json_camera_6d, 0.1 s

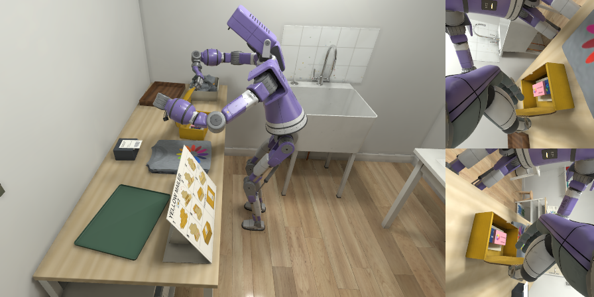R -199 -418 1849, -49 87 5, 71 43 -55, 36, tips 15 22 125, 21 72 125, 4 72 126, -13 73 122. L -262 -198 1552, -31 22 92, -90 23 -36, 35, tips 15 -21 124, 21 -72 126, 4 -72 126, -13 -72 122. Base. Camera 1796, 3 -80 -60
{"right": {"position": [-0.199, -0.418, 1.849], "rotation": [0.505, 0.231, 0.832, 0.712, 0.434, -0.553], "gripper": 0.036, "thumb": [0.015, 0.022, 0.125], "index": [0.021, 0.072, 0.125], "middle": [0.004, 0.072, 0.126], "ring": [-0.013, 0.073, 0.122]}, "left": {"position": [-0.262, -0.198, 1.552], "rotation": [0.296, 0.946, -0.132, -0.904, 0.233, -0.357], "gripper": 0.035, "thumb": [0.015, -0.021, 0.124], "index": [0.021, -0.072, 0.126], "middle": [0.004, -0.072, 0.126], "ring": [-0.013, -0.072, 0.122]}, "base": [0.000, 0.000, 0.000]}

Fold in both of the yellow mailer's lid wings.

{"right": {"position": [-0.202, -0.412, 1.850], "rotation": [0.508, 0.230, 0.830, 0.709, 0.435, -0.554], "gripper": 0.035, "thumb": [0.015, 0.023, 0.125], "index": [0.021, 0.071, 0.125], "middle": [0.004, 0.072, 0.125], "ring": [-0.012, 0.072, 0.122]}, "left": {"position": [-0.264, -0.197, 1.559], "rotation": [0.296, 0.946, -0.131, -0.904, 0.234, -0.357], "gripper": 0.034, "thumb": [0.015, -0.023, 0.124], "index": [0.021, -0.071, 0.125], "middle": [0.004, -0.071, 0.125], "ring": [-0.013, -0.071, 0.122]}, "base": [0.000, 0.000, 0.000]}
